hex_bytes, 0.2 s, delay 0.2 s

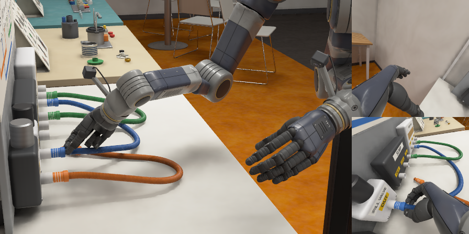R -253 536 1251, -64 70 -30, -17 25 95, 13, tips 14 31 125, 23 58 124, 6 59 127, -10 41 63, -22 39 57. L 147 403 915, -82 56 14, 25 13 96, 96, tips 15 12 123, 21 -106 124, 4 -106 125, -13 -107 122, -28 -104 102. Base. Camera 609, 0 34 94, 100 0 0

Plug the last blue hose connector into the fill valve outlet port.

8098047E18008008006817FD7627FA8018787F680388E7F780080080080080080080A8007F88008008000008008008008008008008008008008008008008008008007FC7FF7FE
